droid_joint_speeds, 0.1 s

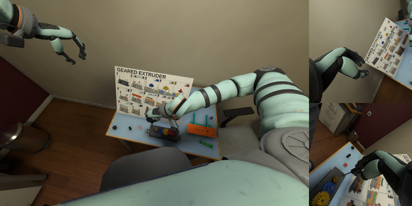R joints 61 56 -89 130 42 -49 57, 320 -63 143, 4 3 -100, 45 89 5, 6, tips 13 30 104, 20 50 106, 6 48 105. L joints 90 77 -65 113 120 -70 30, 465 160 437, 1 0 -100, -66 75 -1, 20, tips 13 -23 105, 20 -56 105, 5 -56 105. Torso joints 304. Base. Head -13 54. Camera 97 -16 678, 51 -13 -85, -22 -98 2

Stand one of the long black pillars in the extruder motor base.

[-0.10, -0.06, -0.01, -0.10, -0.11, 0.05, -0.04, 1.00, 0.000, 0.000, 0.000, 0.000, 0.000, 0.000, 0.000, 0.000, 0.000, 0.00, 0.00, 0.00, 0.00, 0.00, 0.00, 0.00, 0.74, 0.000, 0.000, 0.000, 0.000, 0.000, 0.000, 0.000, 0.000, 0.000, 0.000, 0.000, 0.000, 0.00, 0.00, 0.00]
